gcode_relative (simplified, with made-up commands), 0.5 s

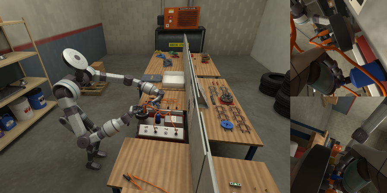R 716 35 174, 77 61 -17, -59 79 16, 7, tips 20 43 153, 35 71 155, 9 71 154. L 891 59 162, 44 -88 -17, 88 46 -14, 0, tips 18 -58 150, 33 -66 153, 10 -72 156. Base. Camera 1048 -1279 1148, -18 84 -52, 98 18 -4

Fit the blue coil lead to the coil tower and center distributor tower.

T1 G91 G1 X0.2 Y0.4 Z0.0 A0.0 B0.0 C0.0 S0.0
T2 G91 G1 X-7.8 Y5.7 Z8.2 A0.0 B0.0 C0.0 S16.1
T2 M100 (thumb) -1.5 24.2 5.0
T2 M100 (index) 1.4 -16.8 3.0
T2 M100 (middle) 0.9 -17.6 3.5
M100 (base) 0.2 -0.1 0.0
